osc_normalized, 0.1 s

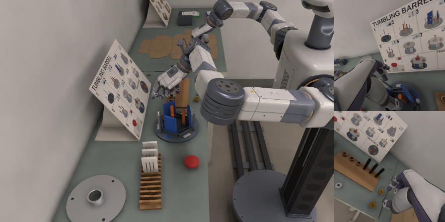R 441 -352 174, 1 0 -100, 100 0 1, 12, tips 15 28 124, 15 66 126, 7 43 74, -10 40 66, -21 39 59. L 571 16 164, 12 -13 -98, -87 -48 -4, 75, tips 15 6 125, 20 -101 126, 4 -67 118, -10 -40 66, -21 -39 60. Base. Camera 455 856 771, 11 -77 -63, -99 -10 -5

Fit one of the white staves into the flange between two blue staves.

[0.000, 0.000, 0.000, 0.000, 0.000, 0.000, 0.77, 0.000, 0.000, 0.000, 0.000, 0.000, 0.000, 0.000, 0.000, 0.000, 0.000, 0.000, 0.000, 0.000, 0.000, 0.000, 0.000, 0.000, 0.000, 0.000, 0.000, 0.000, -1.00, 0.000, 0.000, 0.000, 0.000, 0.000, 0.000, 0.000, -0.012, -0.001, 0.000, 0.000, 0.000, 0.000, 0.000, 0.000, 0.000, 0.000, 0.000]
